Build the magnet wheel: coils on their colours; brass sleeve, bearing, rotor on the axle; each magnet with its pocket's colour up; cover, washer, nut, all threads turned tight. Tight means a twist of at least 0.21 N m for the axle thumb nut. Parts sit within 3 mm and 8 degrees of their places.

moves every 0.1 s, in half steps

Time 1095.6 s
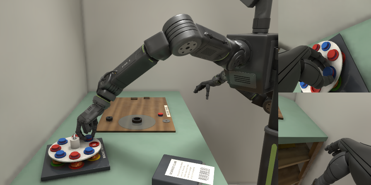C516 R596605603464593497442480579081t513490603i518589604m503590605r489590602l476588586e681603549 L455594438501600500584499554018t513477604i520446605m505446605r492464547l482465542e532507425

Lt501491498i499504499m500504499
Lt500497500i500501500m500501500
Lt500501500i500499500m500499500
Lt500501500
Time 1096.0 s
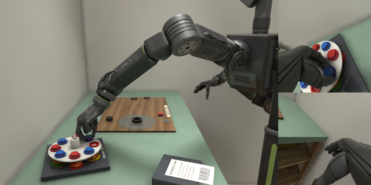C516 R596605603464593497442480579081t513490603i518589604m503590605r489590602l476588586e681603549 L455594438501600500584499554020t513478605i520445605m505445605r492464547l482465542e532507425

Lt500502500i500498500m500498500
Lt500502500i500497500m500497500
Lt500505500i500493500m500493500r500501501l500501501
Li500492500m500492500r500500503
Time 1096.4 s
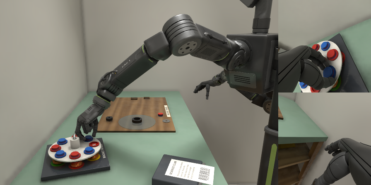C516 R596605603464593497442480579081t513490603i518589604m503590605r489590602l476588586e681603549 L455594438501600500584499554027t513482605i520441605m505442604r492464547l482465543e532507425

Lt500503500i500493501m500492501r500501504l500501503
Li500498501m500495501r500503504l501502504
L503494499m500500501r500502505l501501505
L503480499i500501500m500502500
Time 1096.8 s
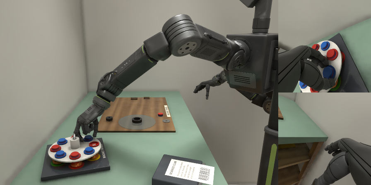C516 R596605603465593497442480579081t513490603i518589604m503590605r489590602l476588586e681603549 L455594438501600500584499554034t513484605i520437606m505436606r492466553l482467548e532507425

L504460501l500500503
L509436506500508500500r500500502
L516420515499518502500
L522422520499530502500
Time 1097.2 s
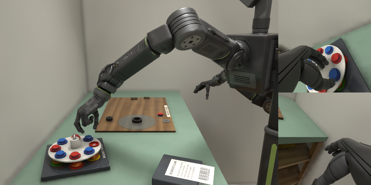C516 R596605603465593497442480579081t513490603i518589604m503590605r489590602l476588586e681603549 L455585439501600500587499550033t513484605i520437606m505437605r492466555l482467550e534503424

L527432525499536502500
L527448524501534503500
L524460522502528501500
L518474515
